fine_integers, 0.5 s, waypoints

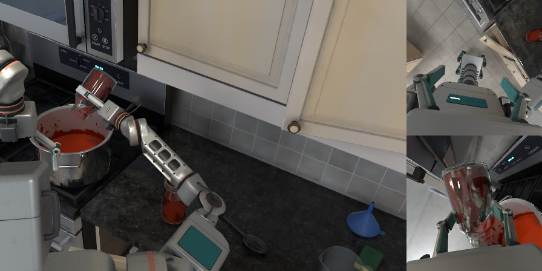R 843 -133 1251, 81 59 0, 37 -51 -78, 95. L 343 11 1368, 0 0 -100, 0 -100 0, 144. Camera -500 -203 2115, 77 -20 -60, -18 -98 10
84294,-13295,125095,-17074,2277,-12478,9513,34301,1058,136781,-31414,7,2,14400

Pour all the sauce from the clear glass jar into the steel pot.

85358,-14525,126075,-15880,5355,-9573,7509,34249,1071,136801,-31418,7,-1,14400
